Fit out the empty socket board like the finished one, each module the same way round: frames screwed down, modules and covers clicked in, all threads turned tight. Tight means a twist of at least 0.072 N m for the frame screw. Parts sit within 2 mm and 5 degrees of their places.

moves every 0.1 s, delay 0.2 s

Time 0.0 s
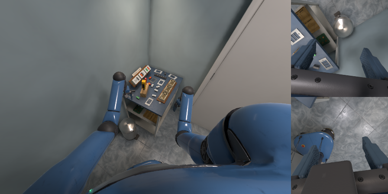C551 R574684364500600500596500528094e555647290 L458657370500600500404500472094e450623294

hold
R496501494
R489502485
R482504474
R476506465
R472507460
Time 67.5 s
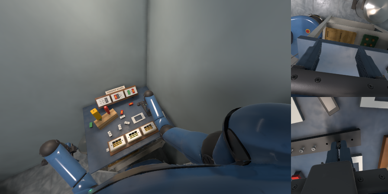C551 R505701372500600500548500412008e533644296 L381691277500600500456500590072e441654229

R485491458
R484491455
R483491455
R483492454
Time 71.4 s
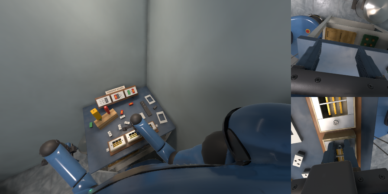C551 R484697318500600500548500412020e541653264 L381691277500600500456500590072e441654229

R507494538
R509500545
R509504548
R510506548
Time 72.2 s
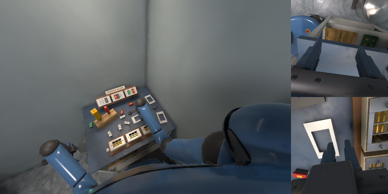C551 R491696352500600499548500412023e531648286 L381691277500600500456500590072e441654229

R509506547
R509505546
R508504542
R506503532
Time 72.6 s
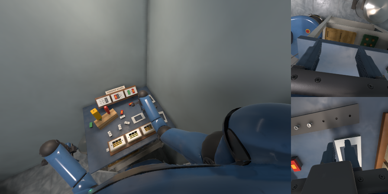C551 R495698373500600499548500412023e528639302 L381691277500600500456500590072e441654229

R504502521
R502501511
R501500504
hold
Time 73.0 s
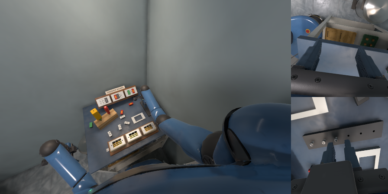C551 R498700385500600500548500412023e526633311 L381691276500600500456500590072e441654229

R500500500
hold
hold
R500505500500502500500
R500511500500505500500
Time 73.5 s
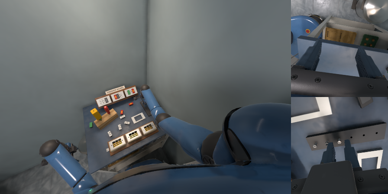C551 R498700386500600500548500412023e526633312 L381691277500600500456500590072e441654229

R501512500
R500510500
R500505500
R500501500
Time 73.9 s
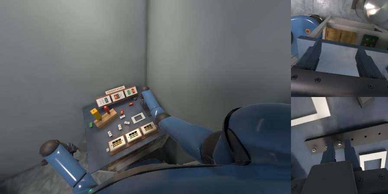C551 R498704386500600500544500410023e526632312 L381691277500600500456500590072e441654229

hold
R500500500500500500484
hold
hold
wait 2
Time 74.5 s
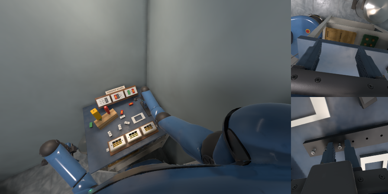C551 R498705386500600500544500410022e526632313 L381691277500600500456500590072e441654229

hold
hold
R500499500500500500497
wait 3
R500492499
R499486496
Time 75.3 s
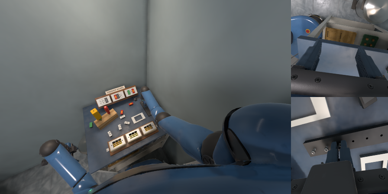C551 R498705386500600500544500410008e526632313 L381691277500600500456500590072e441654229

R495488487
R491492477
R486494467
R483494460500499500500
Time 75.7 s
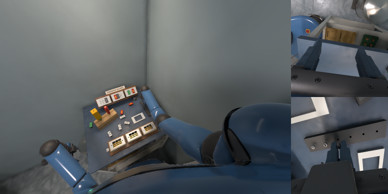C551 R497701382500600500544500410008e526636307 L381691277500600500456500590072e441654229

R482494456
R482494455
R481494455499499500500
R481494455
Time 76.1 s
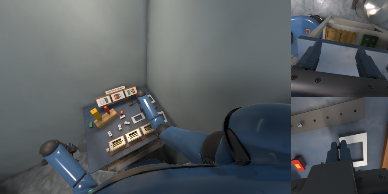C551 R489698365500600501545501410008e527644293 L381691277500600500456500590072e441654229

R482494455500499500500
R482494455500499500500
R481494455
R481494455499499500500
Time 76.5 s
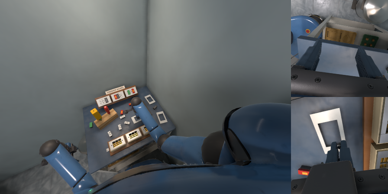C551 R481695345500600501546501411008e529649280 L381691277500600500456500590072e441654229

R482494456
R482494456499499500500
R482495458
R484497461
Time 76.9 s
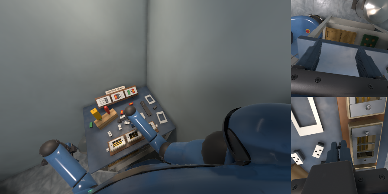C551 R473692325500600501547500412008e530651272 L381691277500600500456500590072e441654229

R488501470
R492504481500499500500
R495503490
R498501496
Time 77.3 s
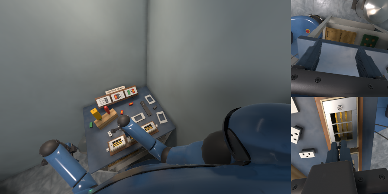C551 R467692310500600500548500412008e531652267 L381691277500600500456500590072e441654229

hold
R500500500
hold
hold
R500502500
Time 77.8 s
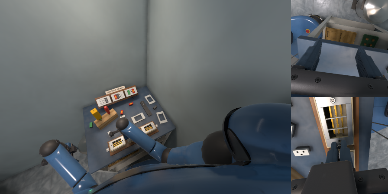C551 R466693308500600500548500412008e531652267 L381691277500600500456500590072e441654229

R500504501
R500505500
R500505500
R500505500
R500505500
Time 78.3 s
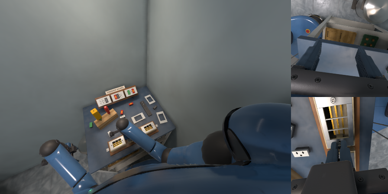C551 R465694308500600500548500412008e532652267 L381691277500600500456500590072e441654229

R500504500
R500503500
R500502500
hold
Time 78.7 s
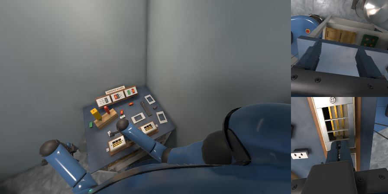C551 R465696308500600500548500412008e532652267 L381691277500600500456500590072e441654229

hold
R500501499
R500503499500500500512
R500503500
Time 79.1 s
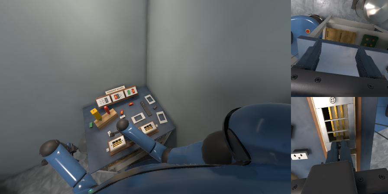C551 R465697308501600500548500412008e532652267 L381691277500600500456500590072e441654229

hold
hold
hold
hold
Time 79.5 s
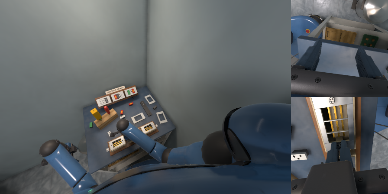C551 R465698308501600500548500412020e532652267 L381691277500600500456500590072e441654229

R500498500
R501493501500499500500
R502488505500496500500
R505491518500491500503
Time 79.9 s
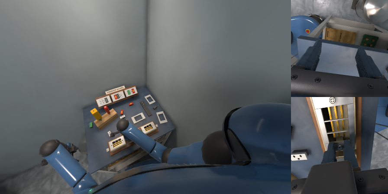C551 R465697308501600500548500412020e532652267 L381691277500600500456500590072e441654229

R508497531501486499500
R511501542501480498500
R514503548502476498500
R515503551502475499503
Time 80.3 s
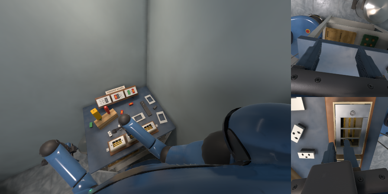C551 R469695321502600501566500425020e529651272 L381691277500600500456500590072e441654229

R514503551502475499503
R514503551502475499503
R514503551503475499500
R514503551503475499500
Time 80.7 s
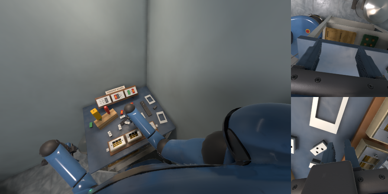C551 R474696341502600504587500451023e527649279 L381691277500600500456500590072e441654229

R514503551503475499500
R513502551503475499500
R513502551503475500500
R513503551503474500500
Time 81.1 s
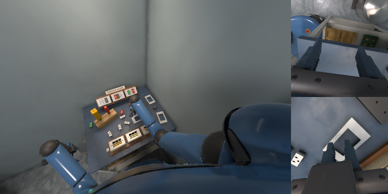C551 R482698366501600508600500491023e524643294 L381691277500600500456500590072e441654229

R513503550503474500500
R512502549503476501500
R511502546502478501500
R509502535502482500500
